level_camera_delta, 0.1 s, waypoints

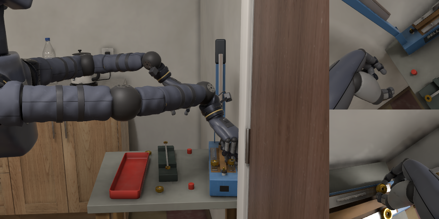R 193 444 1130, -3 100 2, 70 3 -71, 6, tips 15 33 124, 15 65 125, 6 44 71, -10 40 62, -21 40 57. L 49 373 1458, 0 100 0, -99 0 10, 19, tips 15 -23 125, 15 -70 126, 6 -43 74, -10 -41 66, -22 -39 59. Base. Camera 525, -1 24 97, 100 2 0

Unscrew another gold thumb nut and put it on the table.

R501500500500499499494t501515495i502487496m500500497r500500497l500500498 L500500500500500500501t500500500i500500500m500500500r500500499l501500500 B500500500
